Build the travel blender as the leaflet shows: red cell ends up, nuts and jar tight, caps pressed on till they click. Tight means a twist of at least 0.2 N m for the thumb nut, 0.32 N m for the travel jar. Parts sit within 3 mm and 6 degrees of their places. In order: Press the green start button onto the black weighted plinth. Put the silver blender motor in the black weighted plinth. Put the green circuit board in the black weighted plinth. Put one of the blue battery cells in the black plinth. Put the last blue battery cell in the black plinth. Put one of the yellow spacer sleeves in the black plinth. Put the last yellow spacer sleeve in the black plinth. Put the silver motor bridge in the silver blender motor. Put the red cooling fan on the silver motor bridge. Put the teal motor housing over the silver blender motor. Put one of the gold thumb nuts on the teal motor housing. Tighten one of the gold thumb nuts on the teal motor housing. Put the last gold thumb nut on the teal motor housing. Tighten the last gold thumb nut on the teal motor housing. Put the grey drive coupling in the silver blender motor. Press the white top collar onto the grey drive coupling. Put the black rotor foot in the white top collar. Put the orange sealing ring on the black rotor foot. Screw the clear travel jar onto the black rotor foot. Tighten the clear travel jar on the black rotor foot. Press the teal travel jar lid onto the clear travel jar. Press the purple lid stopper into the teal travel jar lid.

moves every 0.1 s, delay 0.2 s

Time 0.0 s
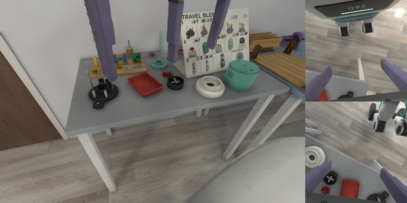C542 R525541339500600500418500443128e590487302 L471526279500600500418500443128e417493241 E465542

hold
R500498500 L500498500
R500494500e500494500 L500494500e500494500
R500489500e500488500 L500489500e500488500
R500484500e500483500 L500484500e500483500
R500479500e500480500 L500479500e501480500
R500474500e499478499 L500474500e502477500
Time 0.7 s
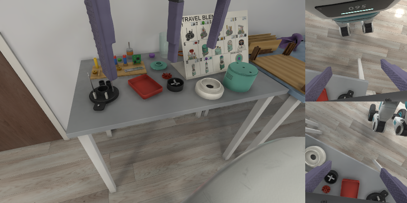C542 R525540339500600500418500443128e590487302 L471526279500600500418500443128e417494241 E465542

R500475500e499478499 L500475500e502478500
R500479500e499480500 L500479500e500480500
R500481500e500481500 L500481500e500481500
R500482500e500481500 L500482500e499481500
R500481500e500480500 L500481500e499480500
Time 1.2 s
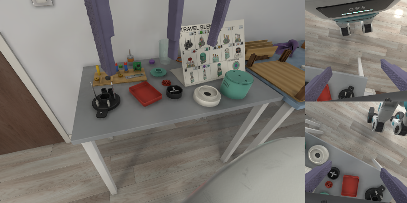C542 R525539339500600500418500443128e589487302 L471524279500600500418500443128e418493240 E465542

R500480500e500480500 L500480500e500480500
R500481500e500481500 L500481500e500481500
R500481500e500481500 L500481500e500481500
R500482500e501481500 L500482500e499481500
R500480500e500480500 L500481500e500480500
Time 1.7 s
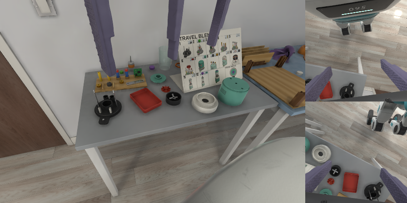C542 R525539339500600500418500443128e589487302 L471524279500600500418500443128e417493240 E465542

R500481500e500480500 L500481500e500480500
R500481500e500480500 L500480500e500480500
R500480500e500480500 L500480500e500480500
R500480500e500480500 L500480500e500480500
R500481500e501481500 L500481500e500481500
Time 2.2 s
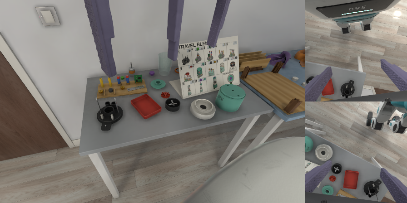C542 R525539339500600500418500443128e589487302 L471524279500600500418500443128e417493240 E465542

R500485500e501482501 L500485500e498483501
R500490500e502486501 L500490500e497487501
R500496500
hold
hold
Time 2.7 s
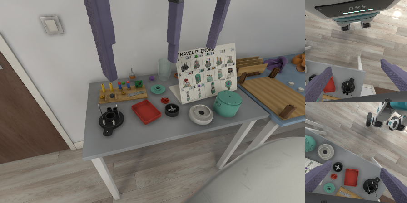C542 R525541339500600500418500443128e590487302 L471526279500600500418500443128e417494241 E465542

hold
hold
hold
R502500501500501500500
R508502503500505500500
R516505506501510500500
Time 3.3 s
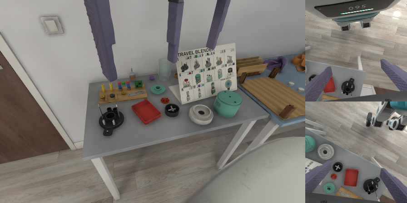C542 R526541339500600500418500443128e590487302 L471526279500600500418500443128e417493241 E465542

R525509509501515500500
R532513510500520501500
R536519510500524501500
R538525509499526500500
R537532506497528500500
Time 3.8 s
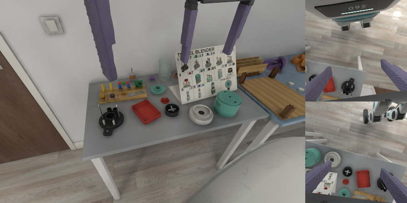C542 R538546343499600501405499468128e598492300 L471526279500600500418500443128e417493241 E465542

R533538503496529500500
R526544500496529500500
R516549497496527499500e517546504
R504550494495525498500e510549509
R493549492495523498500e502549513
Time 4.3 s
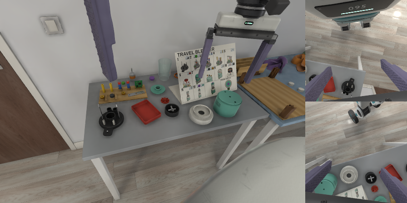C542 R555567345496600496403497523128e612512299 L471526279500600500418500443128e416493241 E465542

R483547491496520498500e496546516
R474542490498516498500e490544518
R468536490500513498500e484541519
R463528491501511498500e478534521
R462521491502508498500e476525521
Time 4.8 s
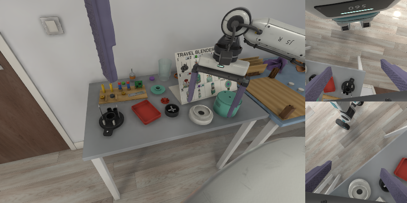C542 R547593340497599490418503558128e612539306 L471527279500600500418500443128e416493241 E465542

R464516491504506498500e477520518
R468512492505505499500e476515516
R473508494504504499500e481510513
R479505495503503500500e484506510
R485503496503502500500e488504507
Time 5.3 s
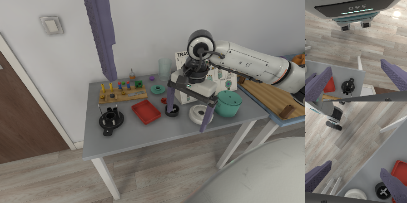C542 R528603336500600497427502569128e599553317 L471526279500600500418500443128e417493241 E465542

R491501498
hold
hold
hold
B500500498
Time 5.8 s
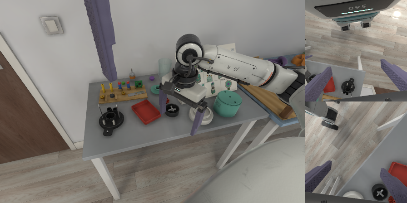C542 R522604334501600500429500571128e593555321 L471526279500600500418500443128e417493241 E465542

B499500493
B497500486
B496500478
L501500500 B495500470
R501500500 B493500463
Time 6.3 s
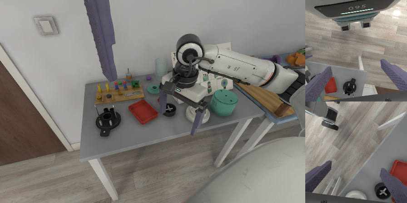C542 R522604334500600500429500571128e592555322 L471526279500600500418500443128e416493240 E465542

B492500456
B491501450
B490501445
L500500500 B489501440
B489500434
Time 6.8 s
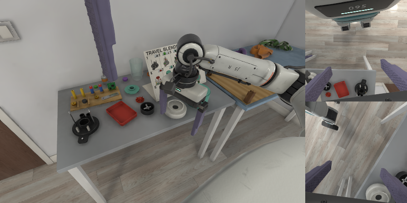C542 R522604334500600500429500571128e591555323 L472526279500600500418500443128e416493239 E465542

R501500500 B488501430
B487501427
B486501424
B486501421
L501500500 B486501420
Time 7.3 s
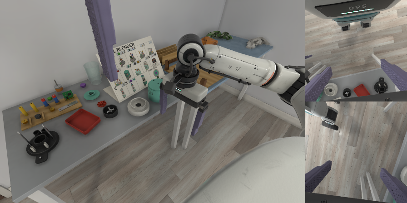C542 R522604334500600500429500571128e590555324 L472526279500600500418500443128e416493239 E465542

B486501420
R500500499 B486501420
B486501420
B486501421
B486501423
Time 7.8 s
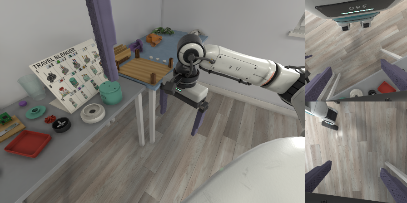C542 R522604334500600500429500571128e590555324 L472526279500600500418500443128e416493239 E465542

B487501427
B488501430
B488501434
B489500439
B490500445
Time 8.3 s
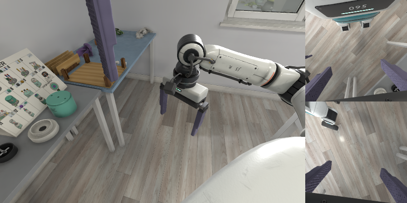C542 R522604334500600500429500571128e590555323 L472526279500600500418500443128e416493239 E465542

B491500450
L499500500 B492501456
R499500500 B494501463
B495500471
B496500478
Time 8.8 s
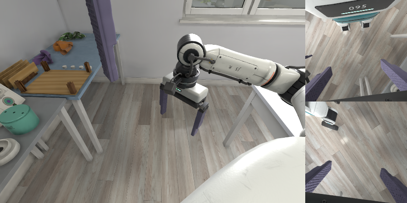C542 R522604334500600500429500571128e592555322 L472526279500600500418500443128e416493240 E465542

B497500485
R499500500 L499500499 B499500492
B502500499
B508500505
B515500510
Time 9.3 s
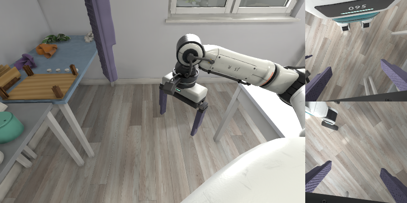C542 R522604334500600500429500571128e593555321 L471526279500600500418500443128e417493241 E465542

R499500501500500500500 B523500515
B530500519
B537501523
L499500501 B544501527
B549501531
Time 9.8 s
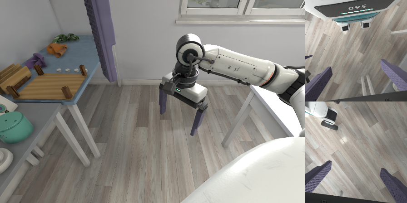C542 R522604335500600500429500571128e595555319 L471526279500600500418500443128e418493240 E465542

B554502534
B558502537
R499500500 B562502539
B565503541
B567503543
